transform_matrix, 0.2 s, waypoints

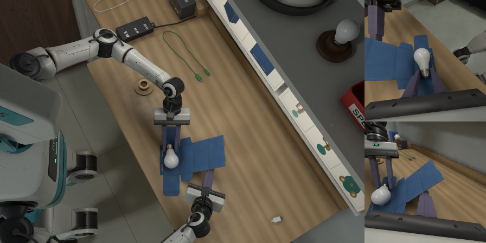R 641 -39 64, 33 79 -52, 92 -39 0, 0. L 505 71 18, -4 -56 -82, -100 6 0, 34. Base. Camera 374 -364 1373, 13 37 -92, 99 -9 10
right matrix: 0.201 0.921 0.333 0.641 0.476 -0.388 0.789 -0.039 0.856 0.000 -0.517 0.064; gripper: 0.000
left matrix: -0.052 -0.998 -0.035 0.505 -0.823 0.063 -0.565 0.071 0.566 0.000 -0.824 0.018; gripper: 0.034
base: 0.000 0.000 0.000

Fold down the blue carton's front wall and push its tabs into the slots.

right matrix: 0.151 0.961 0.232 0.604 0.511 -0.277 0.814 -0.032 0.846 -0.005 -0.533 0.095
left matrix: -0.046 -0.998 -0.044 0.502 -0.837 0.063 -0.544 0.071 0.545 0.011 -0.838 -0.003
